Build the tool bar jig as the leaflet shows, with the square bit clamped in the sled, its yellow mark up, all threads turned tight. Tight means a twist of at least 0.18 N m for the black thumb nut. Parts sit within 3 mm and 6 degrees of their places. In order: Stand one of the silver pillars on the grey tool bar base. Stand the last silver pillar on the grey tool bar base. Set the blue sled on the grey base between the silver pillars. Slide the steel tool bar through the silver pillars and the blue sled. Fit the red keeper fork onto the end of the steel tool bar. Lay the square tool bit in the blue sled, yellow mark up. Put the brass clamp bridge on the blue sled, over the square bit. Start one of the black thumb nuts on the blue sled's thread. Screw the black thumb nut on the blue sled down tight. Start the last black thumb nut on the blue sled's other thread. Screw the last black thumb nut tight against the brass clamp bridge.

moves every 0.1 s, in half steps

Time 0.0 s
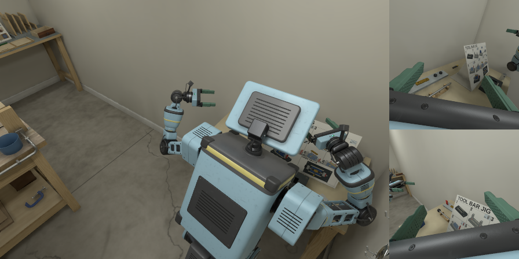C543 R621683447478507597597488523110e664747377 L517706534600509501501500400110e448766494

hold
R499494498 L500494500
R499482498e504476485 L499482498e500484500
R498466497502500499500e501460472 L499466498502500499500e499468496
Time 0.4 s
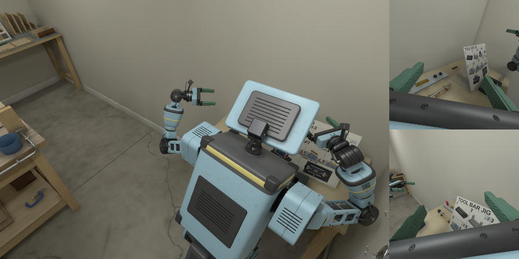C543 R621679447478507597597487523110e665745376 L517703533600509501501500400110e448765494

R498454497e499448471 L498454497e499456496
R498446497502500499500e499440476 L499446498502500499500e497450500
R499442498e497438480 L497444500e497448502
R499452498e493448480 L497452500e498452497
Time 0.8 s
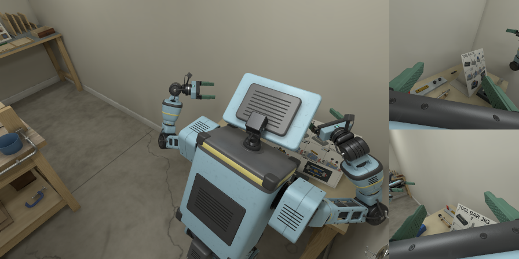C543 R620667446478506597596486523110e664732371 L516691533600508501500502400110e447754495

R499456498e489454478 L499456498500500500500e496454495
R499458498502500499500e488456477 L499458498e497456492
R499458498e485456476 L499458498e497456492
R499460498e484458475 L500460500500500500500e497456492
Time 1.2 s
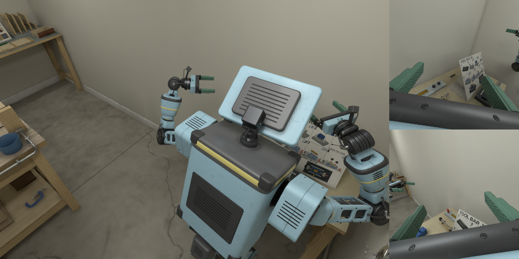C543 R619657446478505597596485523110e662722366 L516681533600507500500502400110e447744493

R500462500e481458474 L500462500e496456491
R504468502e479460471 L501466502e492456489
R506476505498500501500e476466468 L502476503498500501500e490460487
R508494507497502502500e476478468 L506492505497500502500e491470484
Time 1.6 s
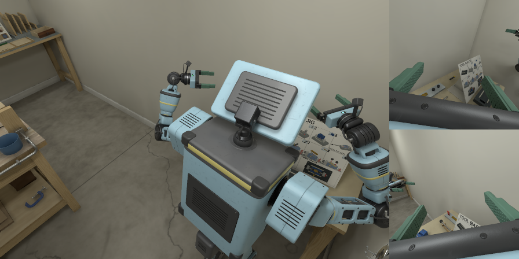C543 R620651446477505597596486523110e657713360 L517674533600508500500501400110e445734491

R509508508495502504500e484494479 L506504505497500502500e493486490
R506510505497500502500e495502494 L504508505
Re504502502
hold
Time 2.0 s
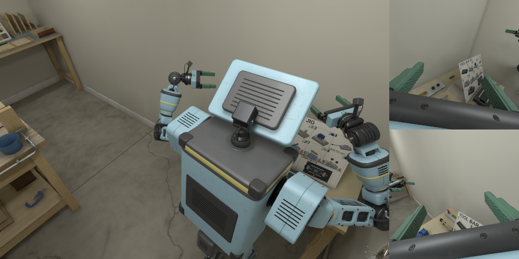C543 R621653447478507597597488523110e655713357 L518676534600509500500500400110e444732490

hold
R506502511497504500500
R516514528493508500500
R527526547487514500500
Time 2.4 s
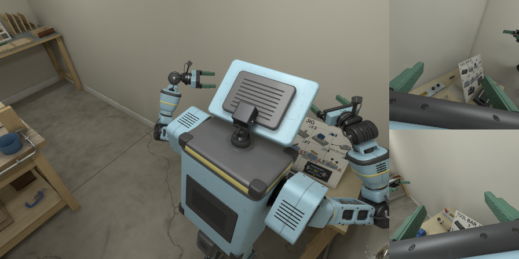C543 R624655452482511598597489519110e655712358 L517676534600509500500500400110e444732490

R537534560482522499500
R544538562477526500500
R549540556476526501500
R555542547475528503500
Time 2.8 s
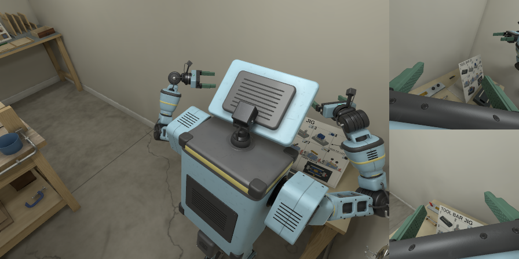C543 R634664465500528596600491502110e656707366 L517676534600509500500500400110e444732490

R559542536475528503500
R561542522476528505500
R563542511476526508500
R566540501476526508500
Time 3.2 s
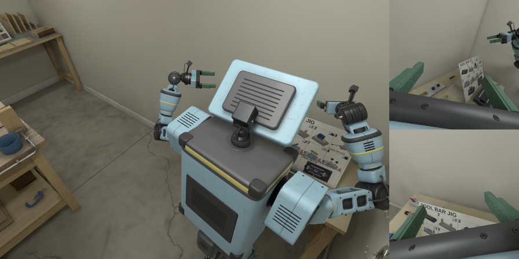C543 R648673469517546587598495483110e656703370 L517676534600509500500500400110e444732490

R567540493476528508500
R568540484477528510500
R568540477478526511500
R569540471480526513500
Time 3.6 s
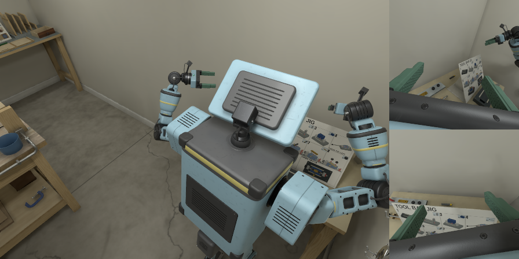C543 R663683466530562573593498464110e656700370 L517676534600509500500500400110e444732490

R568540467480526513500
R562538469481522512500
R553530473486518508500
R537522480492512506500
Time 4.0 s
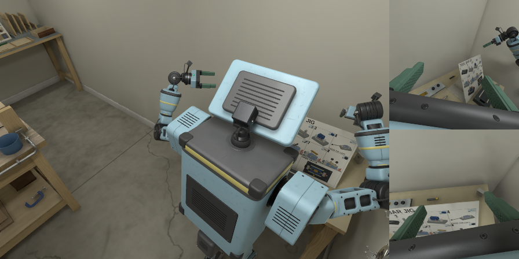C543 R676690460535572560587499450110e657699368 L517676534600509500500500400110e444732490

R523514488495508504500
R511506494497504502500
R503500498
hold
hold
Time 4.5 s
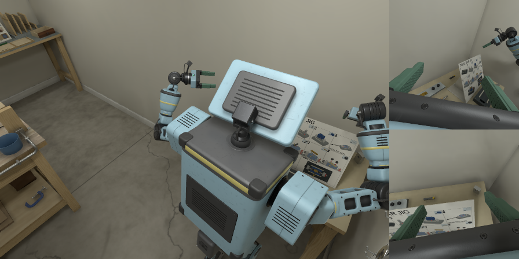C543 R678692458535574557585500448110e657699367 L517676534600509500500500400110e444732490

B500500503
B501501514
B503502529
B505503543
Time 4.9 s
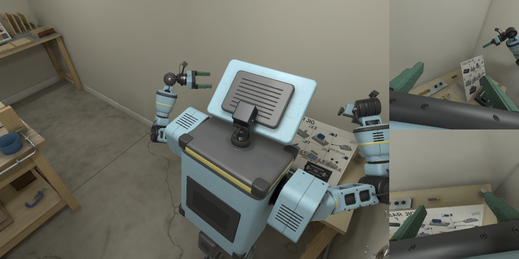C543 R674692468531574559588500453110e659699373 L509675533599509506506500400110e440732487

B506503554
B507504562
B507505568
B507505571
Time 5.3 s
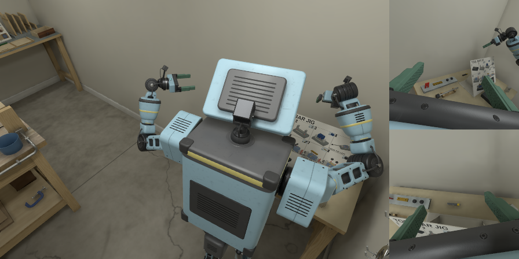C543 R657692498519574564596500471110e660699400 L482676530596509526526500403110e425732472

B507505570
B507504565
B506504557
B505503546
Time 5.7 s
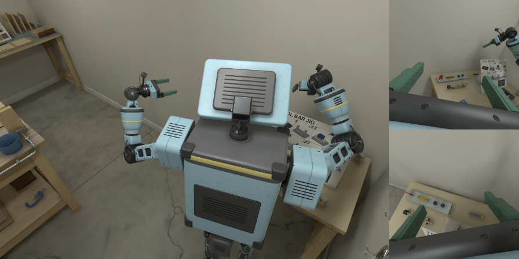C543 R635692524507574567600500490110e657699430 L457676522590509543544500410110e411732453

B504502533
B502501519
hold
hold
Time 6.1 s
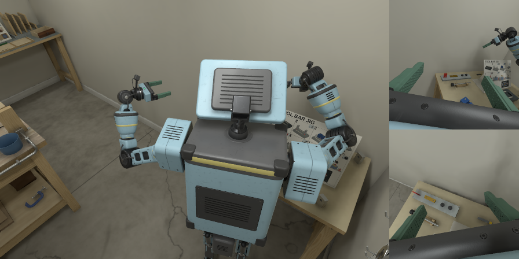C543 R628692530503574567600500495110e654699439 L451676519587509548548500412110e408732446

hold
hold
hold
R506494487500500500492
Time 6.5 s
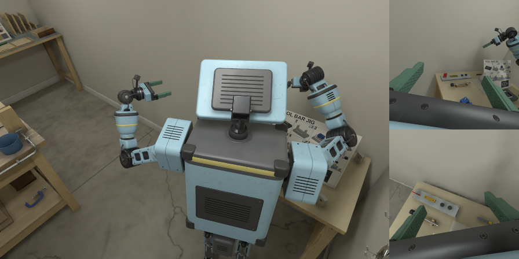C543 R629692529503574567600500495110e654699439 L451676519587509548548500412110e408732446

R516486471500500500484
R531476451
R544468437500500500491
R555462432
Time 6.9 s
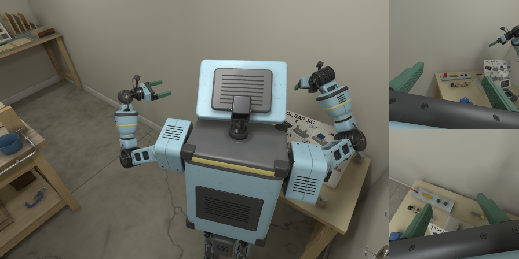C543 R636685518504574567600500495085e660697432 L451675519587509548548500412110e408732446

R567464434500500500492
R578468440
R585474447498500500492
R591484455496498501500
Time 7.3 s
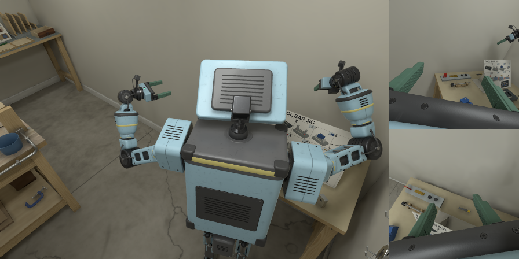C543 R654679505504574567600500495069e668694419 L451676519587508548548500412110e408732446

R595494460492494501492
R598506464490494501500
R596518466490494501491
R594532468490494499500
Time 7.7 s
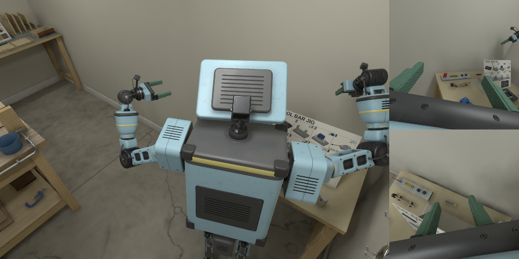C543 R676681497500579561600500500052e672692410 L451676519587509548548500412110e408732446

R591542471488494500492
R585552472488492500500
R581562472488492498500
R575570471488494498500
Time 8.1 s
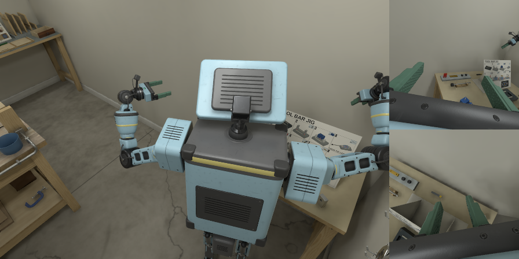C543 R694694491497585553600500506044e673692404 L451676519587509548548500412110e408732446

R569576472488494500500
R561580471488492498500
R555586472488492498500
R548590471488494498500
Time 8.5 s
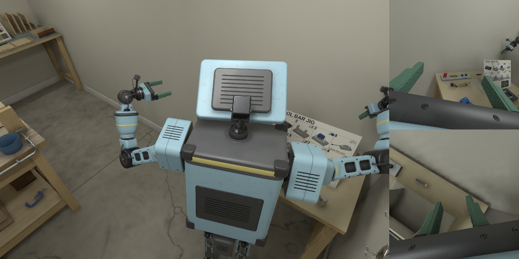C543 R708712485494589545599500512044e673694401 L451676519587509548548500412110e408732446

R544592471490494497500
R538592472490494497500
R532596471490494499500
R526598472494496499500e496530488
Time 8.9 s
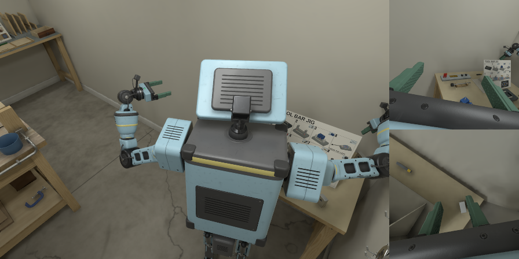C543 R716733478493592538599501517044e673699399 L451676519587509548548500412110e408732446

R523598475
R519592477
R514580482
R507560489
